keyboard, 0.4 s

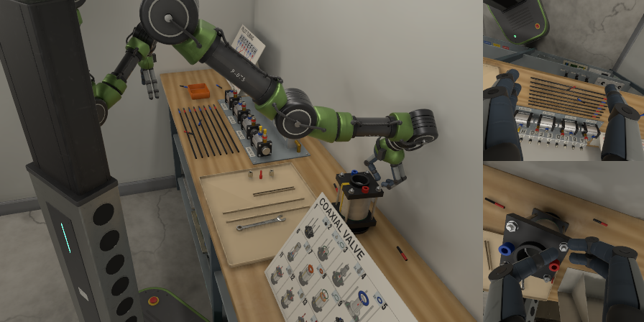R 429 733 994, 0 100 0, 62 0 -79, 13, tips 0 -16 129, 12 14 130, -12 15 131. L -360 644 1492, 0 100 0, -44 0 90, 126, tips 0 75 145, 12 -74 147, -12 -74 147. Base. Camera 1780, 0 55 83, 100 -1 0

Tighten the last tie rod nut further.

R> a1 f3 s1 e19 x1
